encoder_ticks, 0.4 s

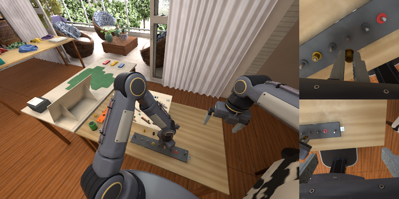R joints -14 13 5 97 -21 78 25, 413 -170 1159, 0 0 -100, 0 -100 0, 110. L joints -17 52 8 115 -52 32 35, 368 44 864, -1 1 -100, -59 -81 0, 13. Torso joints 581. Base. Camera 50 27 1597, 66 25 -71, 35 -94 0
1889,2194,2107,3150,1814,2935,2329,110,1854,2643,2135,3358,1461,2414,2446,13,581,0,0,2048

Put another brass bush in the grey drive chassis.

1889,2194,2107,3150,1815,2935,2329,110,1854,2686,2121,3319,1450,2401,2445,0,581,0,0,2048
